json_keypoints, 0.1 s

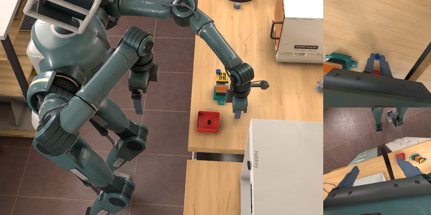R 320 -206 372, 0 0 -100, 0 100 0, 110. L 581 28 31, 0 0 -100, 15 -99 0, 17. Base. Camera 586 -1044 1448, -15 59 -79, 98 20 -4
{"right": {"points": [319.9, -206.6, 492.3, 319.9, -271.3, 372.2, 320.0, -141.3, 372.5]}, "left": {"points": [581.3, 27.8, 150.8, 584.2, 10.3, 30.7, 578.5, 46.4, 30.9]}, "base": [0.0, 0.0, 0.000]}

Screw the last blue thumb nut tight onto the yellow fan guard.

{"right": {"points": [319.5, -206.9, 492.3, 319.5, -271.5, 372.2, 319.6, -141.5, 372.5]}, "left": {"points": [575.9, 36.1, 184.1, 579.2, 26.2, 64.2, 573.0, 45.2, 64.1]}, "base": [0.1, -0.1, 0.000]}
